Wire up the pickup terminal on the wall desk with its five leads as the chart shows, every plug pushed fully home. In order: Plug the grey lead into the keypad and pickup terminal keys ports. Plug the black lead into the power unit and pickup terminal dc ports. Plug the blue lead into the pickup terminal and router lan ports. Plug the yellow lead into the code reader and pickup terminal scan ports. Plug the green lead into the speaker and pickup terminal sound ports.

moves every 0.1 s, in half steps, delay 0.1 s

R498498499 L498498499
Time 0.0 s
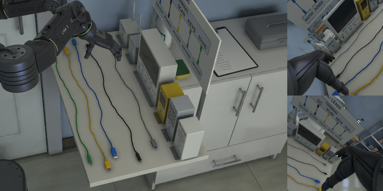C546 R488756541500600500598500520081t513490603i518589604m503590605r489590602l476588586e439704465 L459820642500600500402500480080t513510603i518411604m503411605r489410602l476412586e363790636

L498498499 B502497502
B508489508
B516478515
B524468523
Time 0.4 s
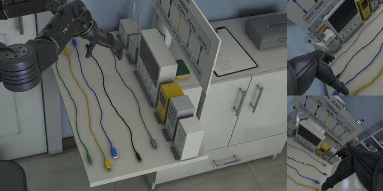C546 R490755542500600500598500521081t513490603i518589604m503590605r489590602l476588586e441704464 L460820642500600500402500479080t513510603i518411604m503411605r489410602l476412586e364790635

B531459529
R506504492 B536452533
B539448536
B540447537
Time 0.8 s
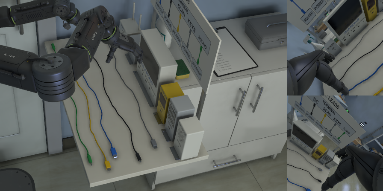C546 R508756538500600500596500529081t513490603i518589604m503590605r489590602l476588586e463704459 L470820636500600500404500471080t513510603i518411604m503411605r489410602l476412586e373790623

B539449537
B536453534
B531459529
B524467523
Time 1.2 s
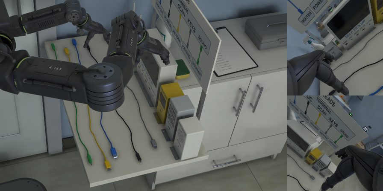C546 R529756538499600500592501539081t513490603i518589604m503590605r489590602l476588586e492704454 L480820631500600500408500461080t513510603i518411604m503411605r489410602l476412586e385790608

B517477516
B509488509
hold
hold
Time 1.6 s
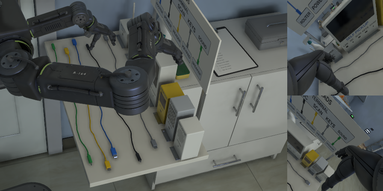C546 R537756538499600500590501543081t513490603i518589604m503590605r489590602l476588586e507704453 L485820629500600500410500457080t513510603i518411604m503411605r489410602l476412586e391790602

hold
hold
hold
hold
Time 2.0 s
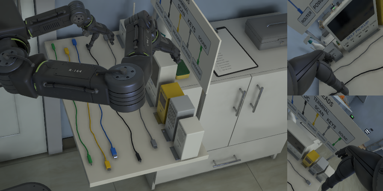C546 R536756539500600500591500542081t513490603i518589604m503590605r489590602l476588586e506704453 L484820630500600500410500457080t513510603i518411604m503411605r489410602l476412586e391790602

hold
hold
hold
hold
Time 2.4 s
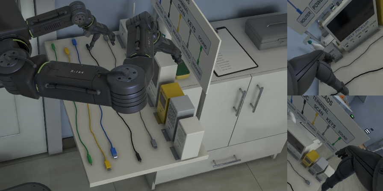C546 R536756539500600500591500543081t513490603i518589604m503590605r489590602l476588586e506704453 L484820630500600500410500457080t513510603i518411604m503411605r489410602l476412586e392790602

hold
hold
hold
R495502504498496499500
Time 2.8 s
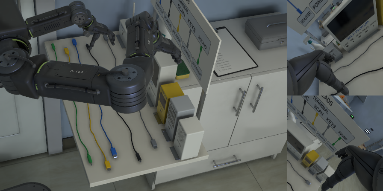C546 R536756539500600500591500543081t513490603i518589604m503590605r489590602l476588586e506704453 L484820630500600500410500457080t513510603i518411604m503411605r489410602l476412586e392790602

R488508514496488495500e507514512
R480516530494478491500e511526522
R470528547490464486500e517542536
R461536565488452482500e520560545
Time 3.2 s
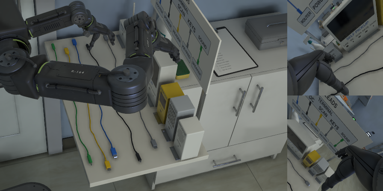C546 R535758542502600498587499549081t513490603i518589604m503590605r489590602l476588586e507706455 L484820630500600500410500457080t513510603i518411604m503411605r489410602l476412586e392790602

R448544581487442477500e521578558
R436548594489434471500e518598563 Le503500499
R422548604494430467500e510616570
R413544610499428463500e499638569
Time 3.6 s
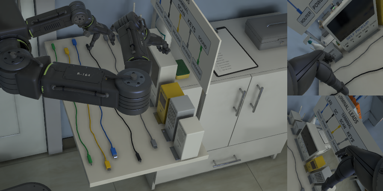C546 R527765555517598493567494574081t513490603i518589604m503590605r489590602l476588586e510716463 L484820630500600500410500457080t513510603i518411604m503411605r489410602l476412586e392790602

R407536608504432462500e483656571
R409524602511438459500e463670569
R418514589515450457500e441680562
R434504569518464456500e416684552
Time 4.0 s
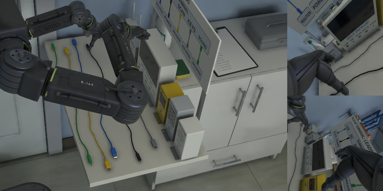C546 R514770573538593505533482593081t513490603i518589604m503590605r489590602l476588586e509739474 L484820630500600500410500457080t513510603i518411604m503411605r489410602l476412586e392790602

R456502543516480458500e393682543
R482504512511496462500e371674533
R506516480504512466500e353658524
R526532448495526472500e340640515
